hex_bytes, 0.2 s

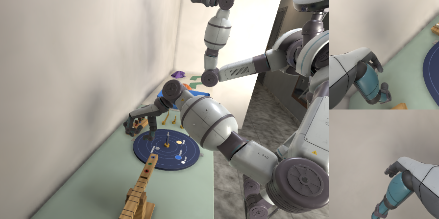R 70 -166 1183, -90 6 -44, -44 -5 89, 119, tips 21 -14 152, 30 130 154, 6 130 155. L -68 438 666, -12 97 -23, 97 6 -25, 21, tips 24 -29 133, 25 -87 135, 9 -54 92. Base. Camera 624, 4 41 91, 100 -10 0

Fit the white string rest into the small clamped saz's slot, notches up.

800800800800800800000800800800800800800800800800A676C07CA81480583AD1B800800800800800800800800800800800800
